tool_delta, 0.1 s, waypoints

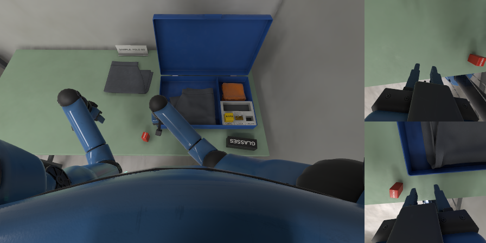R -92 794 333, 1 100 0, 100 -1 10, 44. L -423 751 351, 0 100 9, 94 3 -35, 30. Base. Head 0 66. Camera 912, 0 91 41, 100 0 0

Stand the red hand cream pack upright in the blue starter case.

R497460500501500516504 L500500500500500502500 B500500500 E501499
